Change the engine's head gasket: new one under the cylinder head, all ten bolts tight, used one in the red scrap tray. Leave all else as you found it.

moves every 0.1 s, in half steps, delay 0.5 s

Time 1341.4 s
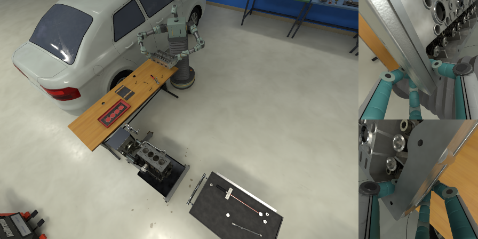C559 R354891771528586543444551435025t500473643i513513650m505514643e324822815 L450895753438569536447429546024t500523643i499484643m489482643e551841764

R502438498 L512440495500498502500
R500438498 L512438495
R500438498 L512438495
R502438500503500492500 L512438497500498502500
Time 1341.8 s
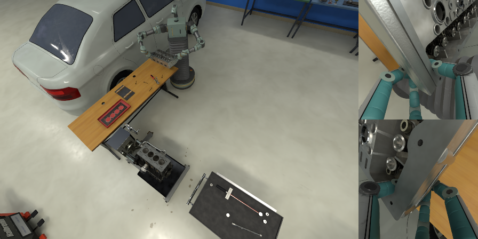C559 R354888770528586543444551434025t500473643i513513650m505514643e324821815 L450892753438570536447429546024t500523643i499484643m489482643e552840764

R502438500 L514438497
R502438498 L514438497498498504500
R502438498503500492500 L514438497
R502438498 L514440497
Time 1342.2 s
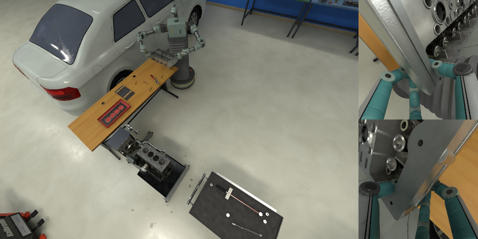C559 R354885770527586542444550434025t500473643i513513650m505514643e324820816 L450889753437570535447429547024t500523643i499484643m489482643e552838764

R502438498503498494500 L512438497
R500438498 L512438495
R500438498e513464474 L512438495
R500444498503500492500e513466474
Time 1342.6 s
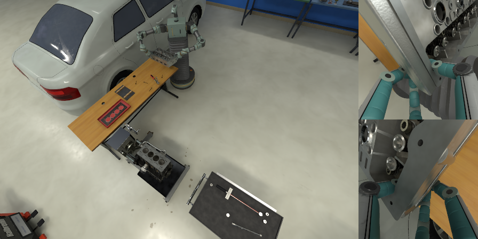C559 R354882770527587542444550434025t500473643i513513650m505514643e324819816 L450887753437569535448429547024t500523643i499484643m489482643e553837764

R502448498e512476477
Re512484477 L514454497500498502500
Re511488475
Re511488475
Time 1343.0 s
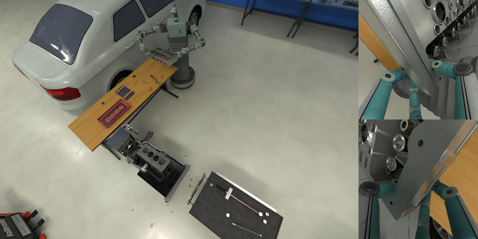C559 R354879770526587541444549433024t500473643i513513650m505514643e324818816 L450884753437569535448429547024t500523643i499484643m489482643e553835764

Re511488475
hold
hold
hold
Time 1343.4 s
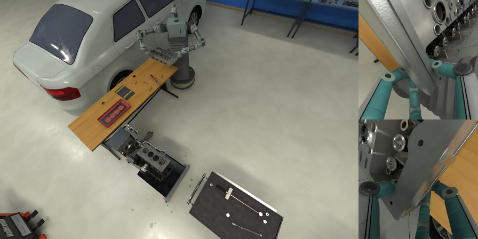C559 R354878770526587541444548433024t500473643i513513650m505514643e324815816 L450883753437569535448429548024t500523643i499484643m489482643e553834763

B503505500
B508513500
B514523500
B519533500
B524542500
B529550500
B533555500
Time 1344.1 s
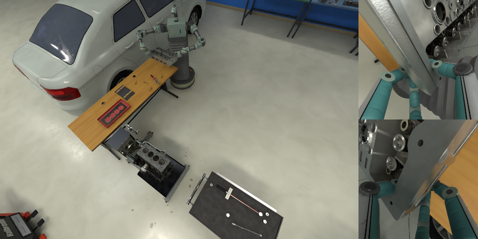C559 R354878770526587541444548433024t500473643i513513650m505514643e324815816 L451883753437570534448429548024t500523643i499484643m489482643e554834763

B535560500
B537562500
B537564500
L510454499 B537563500
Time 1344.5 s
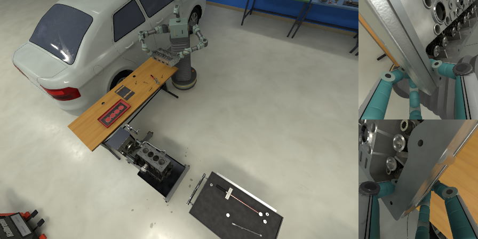C559 R368878762526587541444548433024t500473643i513513650m505514643e341815805 L464883744437570535448429548024t500523643i499484643m489482643e571834753

B536561500
B534557500
B530552500
B526545499
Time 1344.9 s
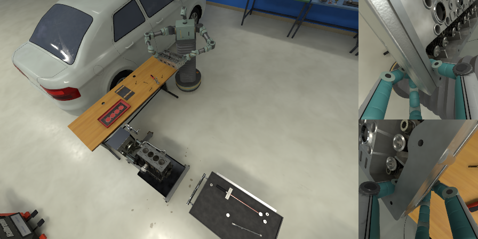C559 R389878748526587541444548433025t500473643i513513650m505514643e359815795 L486883731437569535448429548024t500523643i499484643m489482643e588834742

B522536499
B517527499
B510518500
B505508500
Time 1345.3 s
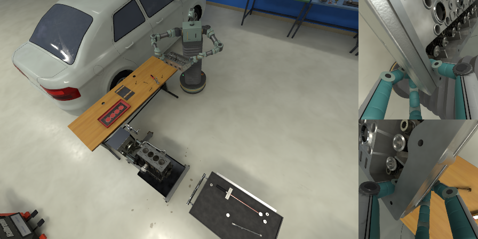C559 R416878732526587541444548433025t500473643i513513650m505514643e387815777 L512883714437569535448429548024t500523643i499484643m489482643e617834724

B504503500
B510503500
B518507500
B526510500
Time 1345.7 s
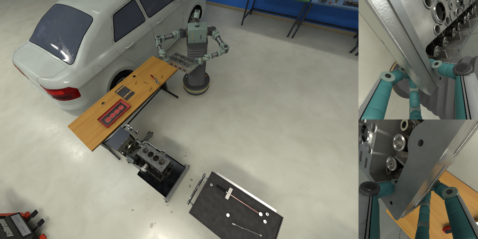C559 R429877724526587541444548433025t500473643i513513650m505514643e397815771 L525883706437569535448429548024t500523643i499484643m489482643e627834717

B533513501
B539515501
B545517501
B549519500
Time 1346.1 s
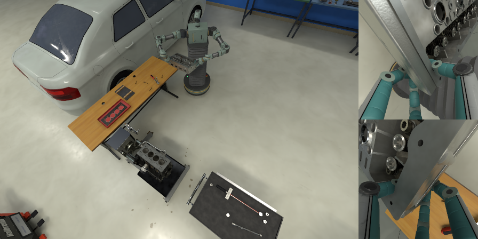C559 R430878723527587541444548433024t500473643i513513650m505514643e400815769 L526882705437570534448429548024t500523643i499484643m489482643e629834714

B552520500
B554520500
B555520501
B555521501
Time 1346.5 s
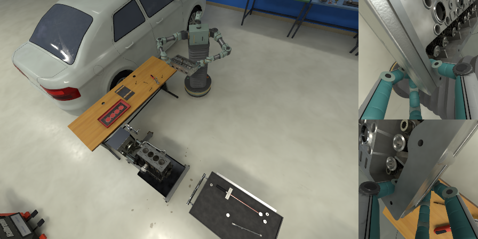C559 R435878709526587541444549433025t500473643i513513650m505514643e405815755 L531883692437569535448429548024t500523643i499484643m489482643e634834703

B554521500
B551520500
B548518500
B543516501
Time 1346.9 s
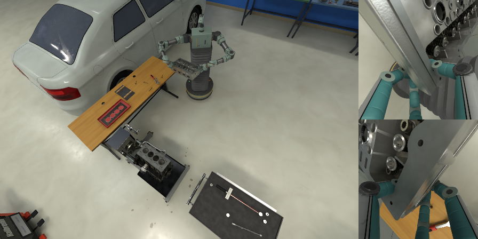C559 R442878689526587541444548433024t500473643i513513650m505514643e412815735 L538883672437569535448429548024t500523643i499484643m489482643e641834682

B537514500
B530512500
B524509500
B517506500
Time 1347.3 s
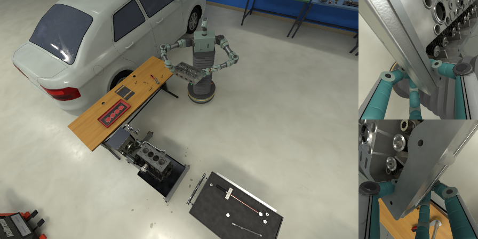C559 R450878667526587541444548433025t500473643i513513650m505514643e419815714 L546883649437569535448429548024t500523643i499484643m489482643e649834661

B509503500
B506501500
B513498500
B525496500
